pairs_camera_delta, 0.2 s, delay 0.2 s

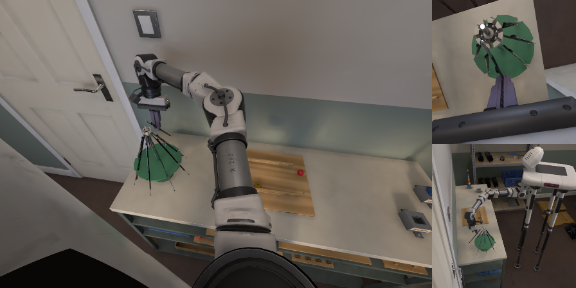R -237 -76 715, -3 84 54, -99 -12 12, 2. Base. Head 30 47. Camera 710, 0 -68 -73

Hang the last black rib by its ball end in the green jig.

position x=-1 y=+14 z=+21 rotation rx=-0.5 ry=-0.4 rz=+0.3 grip=-2 | base forward=+0 left=+0 turn_left=+0.0
